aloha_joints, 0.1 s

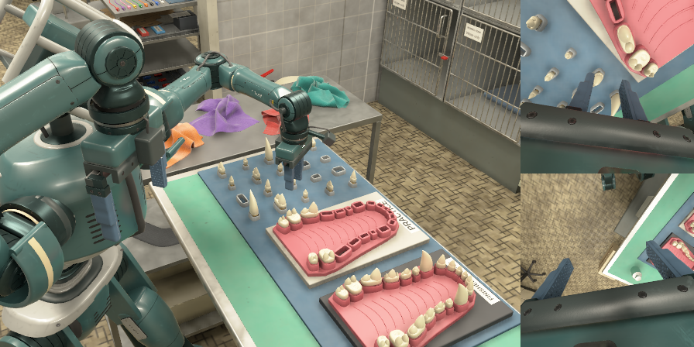R joints 163 38 -116 97 -33 109 -125, 299 -186 477, 0 0 -100, 0 100 0, 110. L joints 101 91 -100 121 -90 91 21, 338 407 130, 1 0 -100, -15 -99 0, 38. Torso joints 396. Base. Camera 654 -656 910, -29 77 -57, 94 35 -1
[1.762, 1.583, -1.739, 2.106, -1.569, 1.585, 0.374, 0.35, 2.853, 0.671, -2.018, 1.689, -0.574, 1.900, -2.183, 1.00, 0.396, 0.000, 0.000, 0.000]

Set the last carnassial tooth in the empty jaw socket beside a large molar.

[1.744, 1.682, -1.791, 2.153, -1.620, 1.542, -0.029, 0.35, 2.855, 0.664, -2.016, 1.674, -0.571, 1.909, -2.186, 1.00, 0.392, 0.000, 0.000, 0.000]
